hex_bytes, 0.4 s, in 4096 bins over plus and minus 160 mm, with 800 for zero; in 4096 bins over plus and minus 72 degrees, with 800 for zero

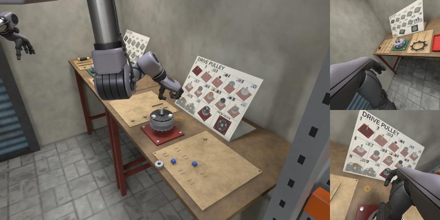R 28 462 893, -4 99 10, 99 3 17, 26, tips 15 18 109, 23 75 110, 5 44 74, -11 40 66, -27 38 60. L -776 334 1184, 0 100 0, -6 0 -100, 96, tips 15 12 123, 26 -105 124, 5 -106 125, -16 -106 122, -40 -102 103. Base. Camera 594, 0 50 87, 100 0 0

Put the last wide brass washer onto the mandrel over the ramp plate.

9319E494284A7913ADC7380281B7F18097E07EE8008007EE8007F38048017FE7F6800800800800800800000800800800800800800800800800800800800800800800800800800
